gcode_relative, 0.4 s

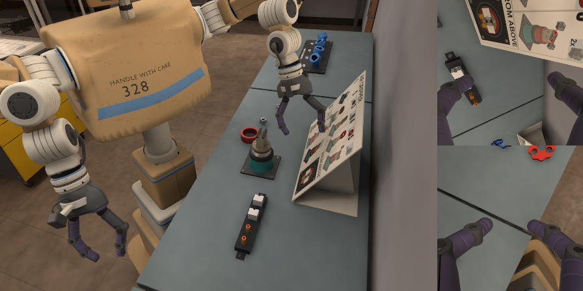R 452 -330 255, 41 -5 -91, -59 -77 -23, 39, tips 0 -28 146, 0 28 147. L 453 239 255, 40 -4 -91, 86 36 37, 85, tips 0 51 146, 0 -50 147. Base. Camera 866 -329 780, -63 44 -64, 62 78 -7

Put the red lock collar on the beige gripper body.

T1 G91 G1 X1.6 Y0.0 Z-0.6 A0.0 B0.0 C0.0 S39.3
T2 G91 G1 X1.9 Y-0.5 Z-0.8 A0.0 B0.0 C0.0 S85.8
M100 (base) -7.1 -3.1 1.7
